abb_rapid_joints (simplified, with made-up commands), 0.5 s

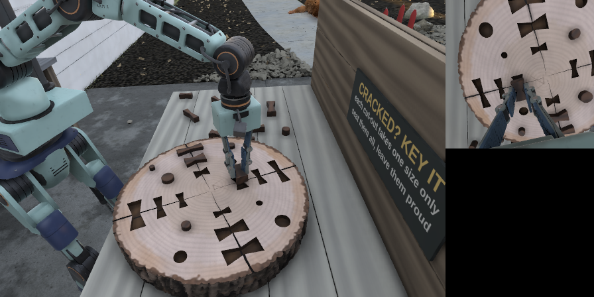R joints -10 60 -11 54 10 67 48, 684 62 111, -2 0 -100, -74 -68 2, 23. Torso joints 400. Base. Camera 903 -437 574, -37 72 -59, 91 40 -8
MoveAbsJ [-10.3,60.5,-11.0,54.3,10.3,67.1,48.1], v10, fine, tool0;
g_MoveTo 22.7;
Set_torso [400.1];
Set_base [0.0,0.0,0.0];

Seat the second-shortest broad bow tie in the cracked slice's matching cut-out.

MoveAbsJ [-10.3,60.8,-11.0,54.3,10.3,66.6,48.1], v10, fine, tool0;
g_MoveTo 0.0;
